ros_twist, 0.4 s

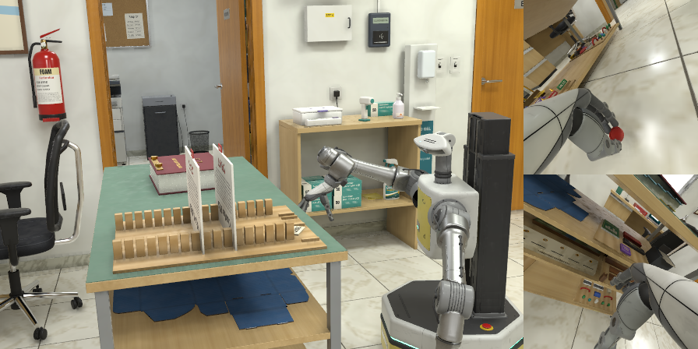R 556 76 664, 0 0 -100, 100 0 0, 104, tips 9 -10 133, 25 112 135, 7 113 135, -11 113 131. L 356 621 54, 0 0 -100, -83 56 0, 20, tips 15 -28 135, 26 -66 136, 7 -63 135, -12 -47 60. Base. Camera 653 2168 1333, 5 -97 -23, -100 -4 -3

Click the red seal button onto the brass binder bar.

right_twist: {linear: {x: 0.000, y: 0.000, z: 0.000}, angular: {x: 0.00, y: 0.00, z: 0.00}}
right_gripper: {position: 0.104}
right_thumb: {thumb_x: 0.000, thumb_y: 0.000, thumb_z: 0.000}
right_index: {index_x: 0.000, index_y: 0.000, index_z: 0.000}
right_middle: {middle_x: 0.000, middle_y: 0.000, middle_z: 0.000}
right_ring: {ring_x: 0.000, ring_y: 0.000, ring_z: 0.000}
left_twist: {linear: {x: 0.001, y: -0.005, z: 0.023}, angular: {x: 0.00, y: 0.00, z: 0.00}}
left_gripper: {position: 0.004}
left_thumb: {thumb_x: 0.000, thumb_y: 0.000, thumb_z: 0.000}
left_index: {index_x: 0.000, index_y: 0.000, index_z: 0.000}
left_middle: {middle_x: 0.000, middle_y: 0.000, middle_z: 0.000}
left_ring: {ring_x: 0.000, ring_y: 0.000, ring_z: 0.000}
cmd_vel: {linear: {x: 0.000, y: 0.000}, angular: {z: 0.000}}
